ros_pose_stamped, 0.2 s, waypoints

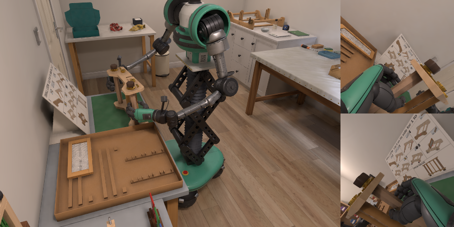R 460 -45 146, -18 98 0, 98 18 -4, 34, tips 15 22 125, 21 72 125, 4 72 125, -12 72 122, -28 74 109. L 410 221 146, 18 -98 0, -98 -18 5, 36, tips 15 -21 124, 21 -72 126, 4 -72 125, -13 -72 122, -27 -75 109. Base. Camera 565 1252 750, -27 -80 -54, -95 32 0
right_pose: {position: {x: 0.4603, y: -0.0454, z: 0.1456}, orientation: {x: -0.463, y: -0.534, z: -0.443, w: 0.552}}
right_gripper: {position: 0.0343}
right_thumb: {thumb_x: 0.0154, thumb_y: 0.0224, thumb_z: 0.1248}
right_index: {index_x: 0.0208, index_y: 0.0719, index_z: 0.1252}
right_middle: {middle_x: 0.0039, middle_y: 0.0716, middle_z: 0.1253}
right_ring: {ring_x: -0.0123, ring_y: 0.0719, ring_z: 0.1219}
right_little: {little_x: -0.0279, little_y: 0.0744, little_z: 0.1094}
left_pose: {position: {x: 0.4100, y: 0.2211, z: 0.1460}, orientation: {x: 0.555, y: -0.440, z: 0.532, w: 0.464}}
left_gripper: {position: 0.0360}
left_thumb: {thumb_x: 0.0150, thumb_y: -0.0209, thumb_z: 0.1241}
left_index: {index_x: 0.0208, index_y: -0.0716, index_z: 0.1256}
left_middle: {middle_x: 0.0041, middle_y: -0.0722, middle_z: 0.1250}
left_ring: {ring_x: -0.0125, ring_y: -0.0724, ring_z: 0.1216}
left_little: {little_x: -0.0274, little_y: -0.0745, little_z: 0.1094}
base: {forward: 0.0000, left: 0.0000, turn_left: 0.000}

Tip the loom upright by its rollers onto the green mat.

right_pose: {position: {x: 0.4602, y: -0.0455, z: 0.1457}, orientation: {x: -0.463, y: -0.534, z: -0.443, w: 0.552}}
right_gripper: {position: 0.0259}
right_thumb: {thumb_x: 0.0154, thumb_y: 0.0277, thumb_z: 0.1247}
right_index: {index_x: 0.0208, index_y: 0.0680, index_z: 0.1251}
right_middle: {middle_x: 0.0039, middle_y: 0.0668, middle_z: 0.1253}
right_ring: {ring_x: -0.0123, ring_y: 0.0662, ring_z: 0.1219}
right_little: {little_x: -0.0279, little_y: 0.0697, little_z: 0.1094}
left_pose: {position: {x: 0.4099, y: 0.2212, z: 0.1461}, orientation: {x: 0.555, y: -0.440, z: 0.532, w: 0.464}}
left_gripper: {position: 0.0285}
left_thumb: {thumb_x: 0.0150, thumb_y: -0.0248, thumb_z: 0.1241}
left_index: {index_x: 0.0208, index_y: -0.0658, index_z: 0.1255}
left_middle: {middle_x: 0.0041, middle_y: -0.0684, middle_z: 0.1250}
left_ring: {ring_x: -0.0125, ring_y: -0.0676, ring_z: 0.1216}
left_little: {little_x: -0.0274, little_y: -0.0707, little_z: 0.1094}
